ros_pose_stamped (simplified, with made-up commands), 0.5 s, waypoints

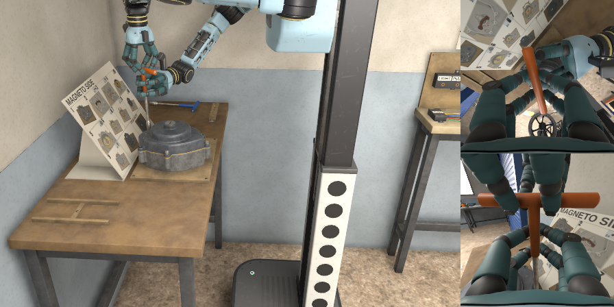R 518 -47 1091, 45 89 1, 89 -45 -1, 0, tips 18 -6 130, 19 5 130, -19 6 130, -19 -5 130. L 510 -60 1152, 0 0 -100, -73 -68 1, 7, tips 19 7 130, 19 -17 130, -19 -8 130, -19 16 130. Base. Camera 156 1165 1520, 5 -88 -47, -100 -6 0
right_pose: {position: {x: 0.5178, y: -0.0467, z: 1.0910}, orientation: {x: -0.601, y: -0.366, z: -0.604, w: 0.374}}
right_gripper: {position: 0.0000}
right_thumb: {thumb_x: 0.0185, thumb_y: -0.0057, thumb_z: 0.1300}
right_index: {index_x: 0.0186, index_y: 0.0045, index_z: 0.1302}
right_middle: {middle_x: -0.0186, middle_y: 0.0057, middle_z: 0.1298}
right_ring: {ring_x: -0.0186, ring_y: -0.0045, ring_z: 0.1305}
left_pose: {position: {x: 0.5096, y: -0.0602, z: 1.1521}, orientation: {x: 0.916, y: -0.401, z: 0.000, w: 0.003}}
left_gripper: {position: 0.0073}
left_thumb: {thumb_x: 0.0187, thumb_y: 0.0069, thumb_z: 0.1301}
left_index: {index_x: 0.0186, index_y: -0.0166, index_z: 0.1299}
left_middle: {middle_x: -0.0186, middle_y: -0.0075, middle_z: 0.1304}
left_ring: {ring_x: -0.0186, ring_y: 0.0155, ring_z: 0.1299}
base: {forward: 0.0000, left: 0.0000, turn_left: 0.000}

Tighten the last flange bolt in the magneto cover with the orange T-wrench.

right_pose: {position: {x: 0.5177, y: -0.0467, z: 1.0911}, orientation: {x: -0.601, y: -0.367, z: -0.604, w: 0.375}}
right_thumb: {thumb_x: 0.0185, thumb_y: 0.0083, thumb_z: 0.1230}
right_index: {index_x: 0.0186, index_y: -0.0185, index_z: 0.1172}
right_middle: {middle_x: -0.0186, middle_y: -0.0152, middle_z: 0.1188}
right_ring: {ring_x: -0.0186, ring_y: 0.0186, ring_z: 0.1175}
left_pose: {position: {x: 0.5094, y: -0.0591, z: 1.1590}, orientation: {x: 0.916, y: -0.401, z: -0.002, w: 0.002}}
left_gripper: {position: 0.0000}
left_thumb: {thumb_x: 0.0178, thumb_y: -0.0128, thumb_z: 0.1188}
left_index: {index_x: 0.0196, index_y: 0.0150, index_z: 0.1120}
left_middle: {middle_x: -0.0176, middle_y: 0.0256, middle_z: 0.1061}
left_ring: {ring_x: -0.0176, ring_y: -0.0200, ring_z: 0.1067}
base: {forward: -0.0001, left: 0.0000, turn_left: 0.000}
